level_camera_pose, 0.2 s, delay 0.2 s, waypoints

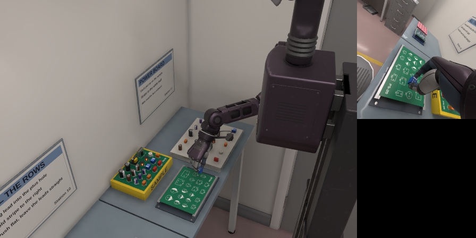R 55 912 940, 0 100 1, -67 1 -74, 5, tips 14 27 104, 13 52 105, 6 38 53, -9 35 47, -18 36 43. Base. Camera 1792, -2 59 81, 100 3 0
R514728485500600501433501426005t500500500i500500500m500500500r500500500l500500500 B500500500

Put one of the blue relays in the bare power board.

R509736473500600500455500411000t502527488i506472486m500499501r501499501 B501500500
